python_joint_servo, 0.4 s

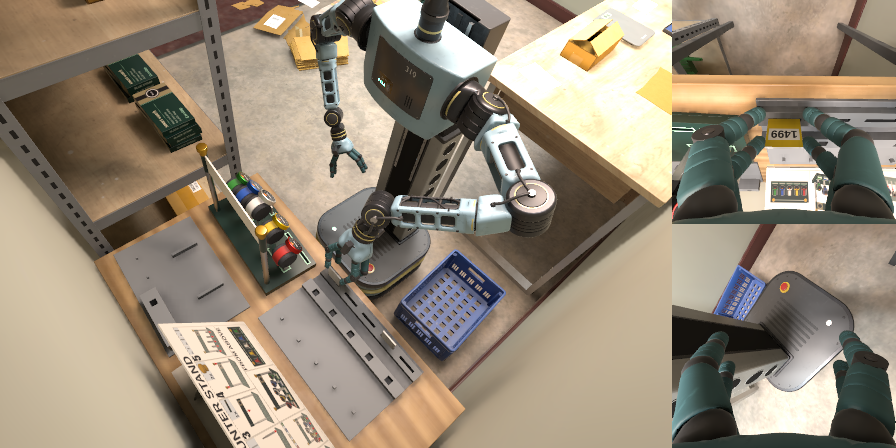R joints -24 52 -61 88 120 -9 7, 63 -168 562, 6 61 -79, 63 -64 -45, 112, tips 19 -66 131, 19 66 131, -19 66 131, -19 -66 131. L joints 105 64 -122 119 66 -59 -26, 489 258 902, 38 1 -93, -2 100 0, 38, tips 19 27 131, 19 -27 131, -19 -29 131, -19 29 131. Torso joints 697. Base. Camera 860 562 1880, -39 -36 -85, -78 62 9
right.servo_j([-0.412, 0.905, -1.062, 1.541, 2.095, -0.151, 0.123])
right.gripper.move(0.112)
right.move_thumb(0.019, -0.066, 0.131)
right.move_index(0.019, 0.066, 0.131)
right.move_middle(-0.019, 0.066, 0.131)
right.move_ring(-0.019, -0.066, 0.131)
left.servo_j([1.830, 1.112, -2.124, 2.072, 1.152, -1.034, -0.461])
left.gripper.move(0.038)
left.move_thumb(0.019, 0.027, 0.131)
left.move_index(0.019, -0.027, 0.131)
left.move_middle(-0.019, -0.029, 0.131)
left.move_ring(-0.019, 0.029, 0.131)
torso.move(0.697)
base.move(0.000, 0.000, 0.000)

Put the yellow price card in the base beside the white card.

right.servo_j([-0.410, 0.907, -1.065, 1.544, 2.094, -0.149, 0.125])
left.servo_j([1.914, 0.992, -2.021, 2.076, 1.299, -1.160, -0.427])
left.move_middle(-0.019, -0.025, 0.131)
left.move_ring(-0.019, 0.026, 0.130)
